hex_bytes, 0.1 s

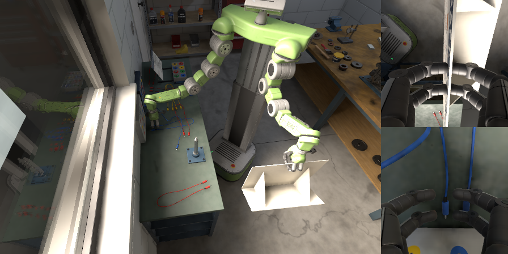R -278 1225 1018, 0 100 0, 17 0 -98, 23, tips 18 -20 131, 18 19 131, -18 20 131, -18 -20 131. L 531 1009 546, 0 100 -1, 10 -1 -100, 0, tips 18 13 129, 18 -2 129, -18 -2 129, -18 13 130. Base. Camera 1250, -1 78 63, 100 1 0

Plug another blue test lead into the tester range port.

8097F5847800800800D2A800800800800800800800800800800800800800800800800800800FFF800800800800800800800800800800800800800800800
